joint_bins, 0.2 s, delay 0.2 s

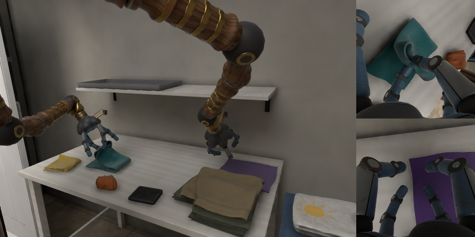R joints 39 73 -127 74 21 -39 -128, 872 -314 94, 66 -10 -74, -62 -62 -47, 60, tips 0 -40 179, 40 0 179, 0 40 179, -40 0 179. L joints 27 14 -7 85 40 -104 87, 639 270 106, 9 -61 -79, 12 -78 62, 4, tips 0 3 178, 115 0 177, 1 -20 176, -115 0 177. Torso joints 543. Base. Camera -216 -629 545, 85 45 -25, 46 -89 -3

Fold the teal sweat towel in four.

128 128 128 128 128 128 128 78 128 128 128 128 128 128 128 128 128 128 128 128 131 130 131 117 131 131 119 0 128 128 128 128 128 128 128 128 128 128 128 128 128 128 128 128
